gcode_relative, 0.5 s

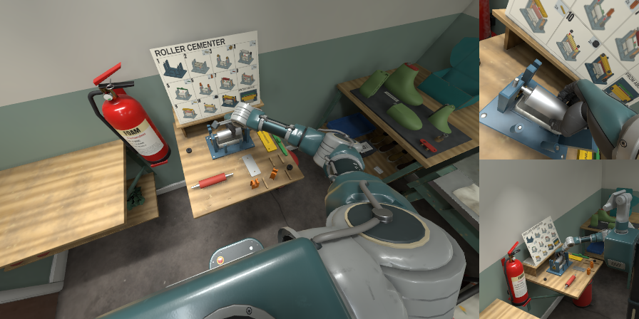R 624 -152 81, 0 0 -100, 100 6 0, 37, tips 15 20 124, 20 72 125, 4 72 125, -12 73 121, -28 69 109. Base. Head -19 59. Camera 119 -26 689, 48 -16 -86, -32 -95 0

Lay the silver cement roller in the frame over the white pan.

G91 G1 X0.1 Y1.1 Z-7.1 A-0.5 B-0.1 C-1.2 S22.4
